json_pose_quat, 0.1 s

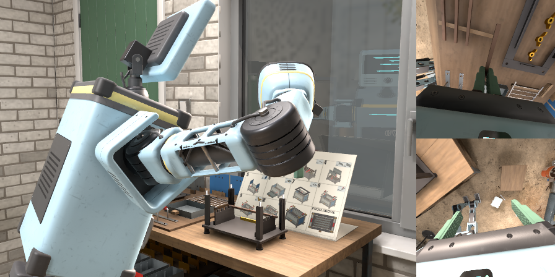R 330 -340 305, 1 0 -100, 0 -100 0, 110. L 313 498 106, 0 0 -100, 94 33 0, 6. Base. Camera -263 -1110 482, 46 88 -11, 89 -46 0
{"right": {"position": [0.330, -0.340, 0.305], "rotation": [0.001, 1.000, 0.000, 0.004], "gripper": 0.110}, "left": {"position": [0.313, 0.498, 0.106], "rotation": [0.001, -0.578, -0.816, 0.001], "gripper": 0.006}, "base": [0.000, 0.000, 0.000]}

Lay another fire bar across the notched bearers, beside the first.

{"left": {"position": [0.339, 0.453, 0.122], "rotation": [0.000, -0.579, -0.816, 0.002], "gripper": 0.000}}
